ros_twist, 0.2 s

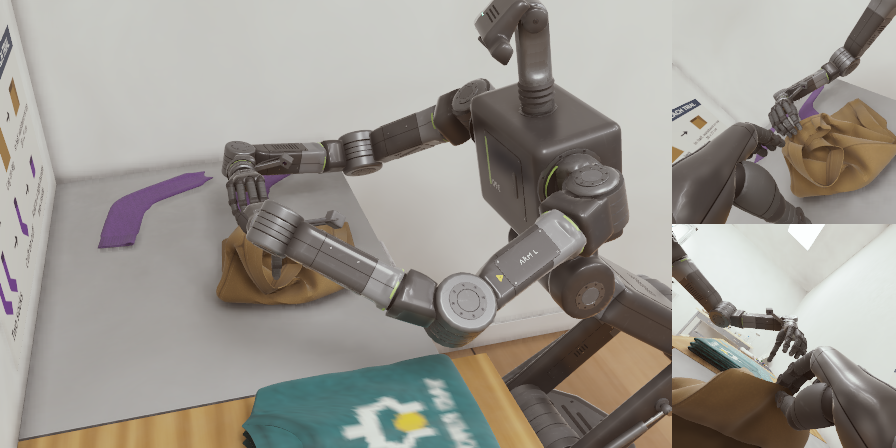R 560 -160 925, 5 79 -62, 4 61 79, 0, tips 17 50 120, 23 61 127, 5 58 126, -13 51 122, -27 52 109. L 580 31 979, 0 -40 -92, 3 92 -40, 94, tips 15 7 125, 21 -100 126, 4 -104 125, -13 -102 122, -28 -101 104. Base. Camera 789 1277 1746, -22 -84 -50, -96 29 -5

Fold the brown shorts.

right_twist: {linear: {x: 0.000, y: 0.000, z: 0.000}, angular: {x: 0.00, y: 0.00, z: 0.00}}
right_gripper: {position: 0.000}
right_thumb: {thumb_x: 0.000, thumb_y: 0.000, thumb_z: 0.000}
right_index: {index_x: 0.000, index_y: 0.000, index_z: 0.000}
right_middle: {middle_x: 0.000, middle_y: 0.000, middle_z: 0.000}
right_ring: {ring_x: 0.000, ring_y: 0.000, ring_z: 0.000}
right_little: {little_x: 0.000, little_y: 0.000, little_z: 0.000}
left_twist: {linear: {x: -0.009, y: -0.009, z: -0.032}, angular: {x: -0.06, y: -0.10, z: -0.19}}
left_gripper: {position: 0.088}
left_thumb: {thumb_x: 0.000, thumb_y: 0.035, thumb_z: -0.016}
left_index: {index_x: 0.004, index_y: -0.014, index_z: -0.010}
left_middle: {middle_x: 0.000, middle_y: 0.010, middle_z: -0.002}
left_ring: {ring_x: 0.000, ring_y: 0.011, ring_z: 0.000}
left_little: {little_x: -0.002, little_y: 0.001, little_z: 0.000}
cmd_vel: {linear: {x: 0.000, y: 0.000}, angular: {z: 0.00}}
